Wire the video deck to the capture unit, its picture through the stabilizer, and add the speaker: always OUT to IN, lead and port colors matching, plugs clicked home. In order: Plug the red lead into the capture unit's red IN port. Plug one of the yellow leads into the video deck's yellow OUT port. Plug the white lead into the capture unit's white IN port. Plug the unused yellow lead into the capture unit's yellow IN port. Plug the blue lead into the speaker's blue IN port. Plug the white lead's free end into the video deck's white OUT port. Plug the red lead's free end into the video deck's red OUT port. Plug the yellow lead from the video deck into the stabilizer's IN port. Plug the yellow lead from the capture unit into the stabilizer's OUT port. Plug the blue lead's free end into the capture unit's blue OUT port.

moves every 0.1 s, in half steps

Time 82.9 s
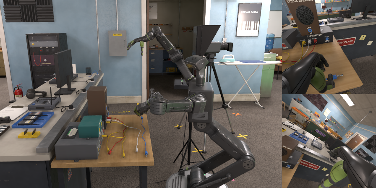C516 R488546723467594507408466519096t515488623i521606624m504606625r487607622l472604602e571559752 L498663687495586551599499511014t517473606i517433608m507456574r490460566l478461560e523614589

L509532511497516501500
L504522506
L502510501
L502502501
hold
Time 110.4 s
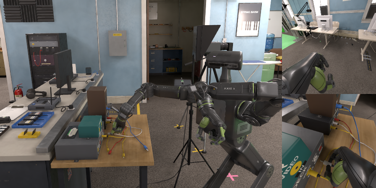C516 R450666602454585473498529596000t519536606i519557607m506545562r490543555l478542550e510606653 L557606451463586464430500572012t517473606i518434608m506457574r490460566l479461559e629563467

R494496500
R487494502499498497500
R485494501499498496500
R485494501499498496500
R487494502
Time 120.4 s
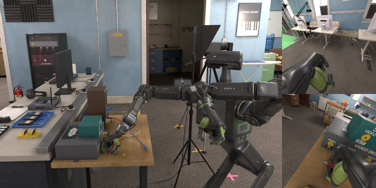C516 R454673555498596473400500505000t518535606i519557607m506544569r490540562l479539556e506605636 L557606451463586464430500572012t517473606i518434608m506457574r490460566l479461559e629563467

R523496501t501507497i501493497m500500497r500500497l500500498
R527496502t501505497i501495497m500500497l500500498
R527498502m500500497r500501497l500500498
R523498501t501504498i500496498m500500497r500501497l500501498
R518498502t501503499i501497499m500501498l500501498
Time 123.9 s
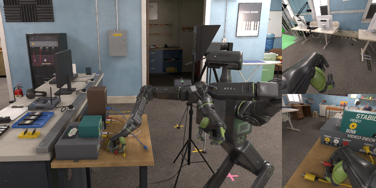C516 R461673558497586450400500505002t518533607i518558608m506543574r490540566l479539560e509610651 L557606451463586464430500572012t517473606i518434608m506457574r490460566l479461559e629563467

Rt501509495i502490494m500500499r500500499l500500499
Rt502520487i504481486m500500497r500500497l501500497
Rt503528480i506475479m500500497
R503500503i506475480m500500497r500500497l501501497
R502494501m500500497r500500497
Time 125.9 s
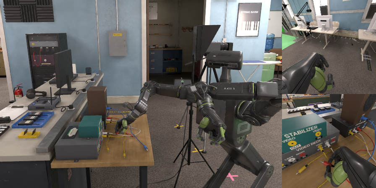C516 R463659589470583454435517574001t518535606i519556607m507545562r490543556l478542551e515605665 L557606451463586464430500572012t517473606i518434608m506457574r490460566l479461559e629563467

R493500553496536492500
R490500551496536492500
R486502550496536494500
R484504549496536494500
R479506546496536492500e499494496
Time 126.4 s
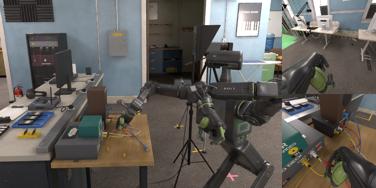C516 R458661605460584463468525591001t518535606i519556607m507545562r490543556l478542551e516606667 L557606451463586464430500572012t517473606i518434608m506457574r490460566l479461559e629563467

R472508541496536492500
R467510531496536494500
R463514524496534494500
R464512514497524497500
R470508507499512497500
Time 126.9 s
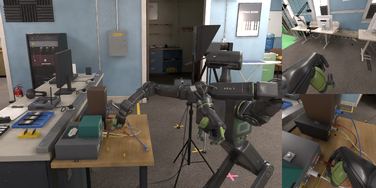C516 R448664612455585472496529596001t518535606i519556607m507545562r490543556l478542551e514606662 L556606451463586464430500572012t517473606i518434608m506457574r490460566l479461559e629563467

R482504503500506500500
hold
hold
hold
hold
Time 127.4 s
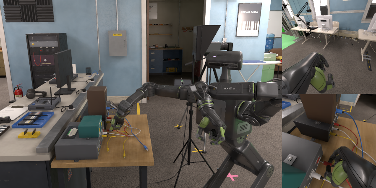C516 R447665612454585473498529596001t518535606i519556607m507545562r490543556l478542551e513606661 L557606451463586464430500572012t517473606i518434608m506457574r490460566l479461559e629563467

R498496499499498496500
R494496500500498494500
R492496499
R492498499501500498500
R494498500
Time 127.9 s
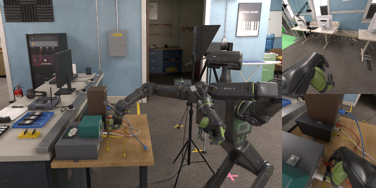C516 R445665612458586473498529596001t518535606i519556607m507545562r490543556l478542551e512606659 L557606451463586464430500572012t517473606i518434608m506457574r490460566l479461559e629563467

R496496501
R496496501
hold
Rt501514492i503486491
Rt502517490i504483489
Rt502520488i504481487
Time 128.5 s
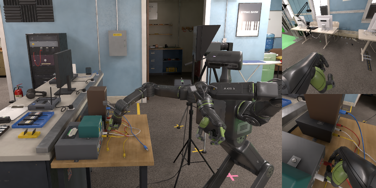C516 R444665613458587473498529596001t518535606i519556608m507545562r490543556l478542551e512606659 L557606451463586464430500572012t517473606i518434608m506457574r490460566l479461559e629563467

Rt503522485i505479484
Rt504525483i506477482
Rt504527480i506475479
R498496499499500502500
R494496498499502508500
R489496496499504516500t504526481
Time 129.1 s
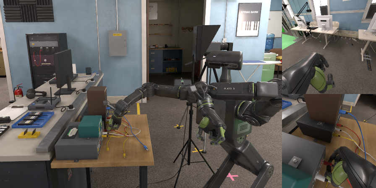C516 R443665612454585473498529596000t517536606i518557608m507545562r490543556l478542551e512606659 L557606451463586464430500572012t517473606i518434608m506457574r490460566l479461559e629563467

R487496496499504515500
R485494495499502508500
R480494496
R480494498
R484494497
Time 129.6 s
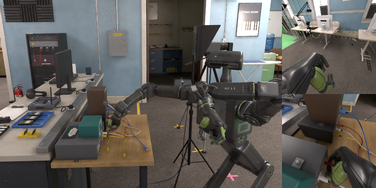C516 R441665612450583474499529596000t516537605i518557608m507545562r490543556l478542551e511607657 L557606451463586464430500572012t517473606i518434608m506457574r490460566l479461559e629563467

R484494497499500504500
hold
hold
R494494500
R502494501
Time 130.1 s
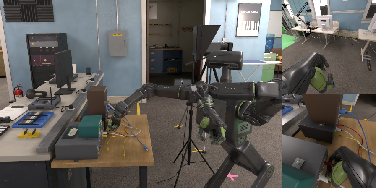C516 R441665612449582474499529596000t516537605i518558608m507545562r490543556l478542551e511607658 L557606451463586464430500572012t517473606i518434608m506457574r490460566l479461559e629563467

R504496499
R507496498
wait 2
R504494499
hold
Rt503520487i505479485
Rt501507496i502492496
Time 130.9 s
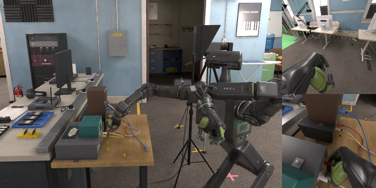C516 R441665612449582474498530596000t517536605i518557608m507545562r490543556l478542551e512607659 L556606451463586464430500572012t517473606i518434608m506457574r490460566l479461559e629563467

Rt500499500i500501500
Rt500497500i500503500
Rt500495500i499505500
Rt499488501i498511499m500499505r500498504l500498504
Rt499491501m500498507r500499503l500499503
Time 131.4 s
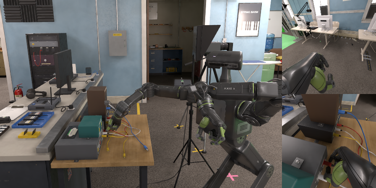C516 R441664612449582474498530596011t517529606i518564608m507545564r490542557l478541552e512607659 L557606451463586464430500572012t517473606i518434608m506457574r490460566l479461559e629563467

Ri499505499m500498508r500498506l501498506
R504496501m500500506l501500503
R505486504t500501500m500501504r500500502l500500503
R510474508r500500502l500500502
R527470502502498501500m500500502
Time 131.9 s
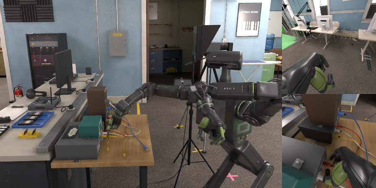C516 R442662613449582474498529596017t517525607i517570607m507544573r490541563l478540557e513606660 L557606451463586464430500572012t517473606i518434608m506457574r490460566l479461559e629563467

R546472494504492499500r500499503
R557472479506482500500r500500502l501500501
R560470465510474501500r500500502
R553474446513470500500
R545478433513468500500e486484470
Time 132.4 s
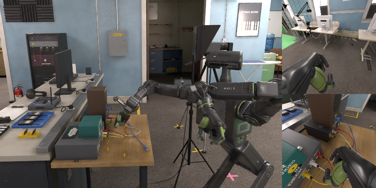C516 R455656607453583471484523596016t517525607i517570607m507543574r490540566l479540559e514604662 L557606451463586464430500572012t517473606i518434608m506457574r490460566l479461559e629563467

R534486423513468500500
R522492419513468500500
R512498418513468500500
R503504419513468500500
R497512419513468500500
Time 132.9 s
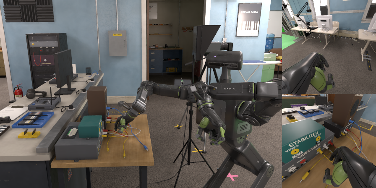C516 R461654585462587469455512589016t517525607i517570607m507543574r490540566l479540559e508601648 L557606451463586464430500572012t517473606i518434608m506457574r490460566l479461559e629563467

R488516420510468501500
R477524427510468501500
R470530438510470501500
R465534453510472501500
R464534467508476501500
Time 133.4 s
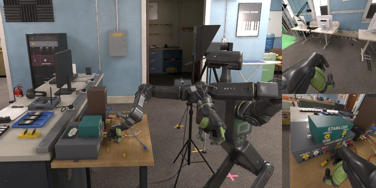C516 R456661565471591469431503573016t517525607i517570607m507543574r490540566l479540559e505604634 L557606451463586464430500572012t517473606i518434608m506457574r490460566l479461559e629563467

R470532484506484500500
R477524494504492501500
R487514500
R497508503
hold
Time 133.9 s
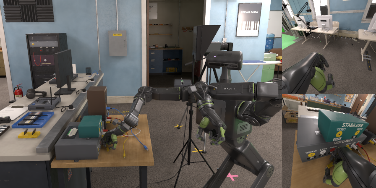C516 R449668562474592471424500565016t517525607i517570607m507543574r490540566l479540559e505607630 L557606451463586464430500572012t517473606i518434608m506457574r490460566l479461559e629563467

hold
hold
R498506499498514499500t500499500
R495516496498524499500
R497520495500518500500t500499500
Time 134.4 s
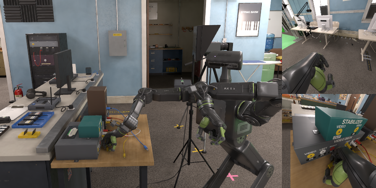C516 R448671561472592473432501573017t517524607i517570607m507543574r490540566l479540559e505608627 L557606451463586464430500572012t517473606i518434608m506457574r490460566l479461559e629563467

R500518500500508500500
R501514503
R501510503
R503512503
Rm499500501
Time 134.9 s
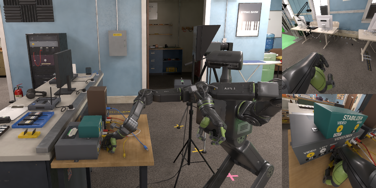C516 R448673562470592473433500574017t517524607i517570607m507543573r490540566l479540559e505610625 L557606451463586464430500572012t517473606i518434608m506457574r490460566l479461559e629563467

R502510501
hold
hold
hold
R502496501m500501502
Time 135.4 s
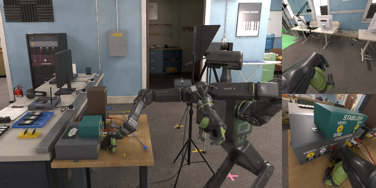C516 R448673562471592474433500574017t517524607i517570607m506543573r490540566l479540559e505610624 L557606451463586464430500572012t517473606i518434608m506457574r490460566l479461559e629563467

R502482501m501501502
R501470503
R503468503
R504478501m500500499
R502490501
